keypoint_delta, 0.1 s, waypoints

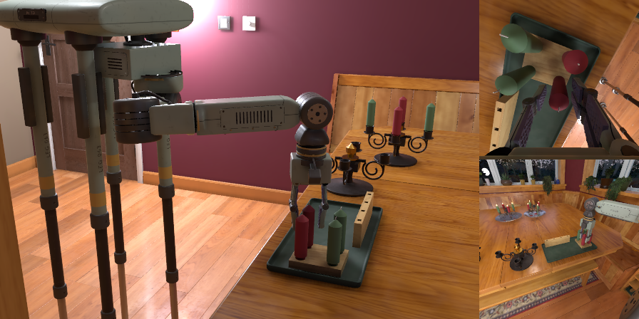R 153 460 1008, 0 100 0, -100 0 3, 45. Base. Camera 1324, 0 30 95, 100 0 0

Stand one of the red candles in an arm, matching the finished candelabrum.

R500500500476499501524499499 B499500500
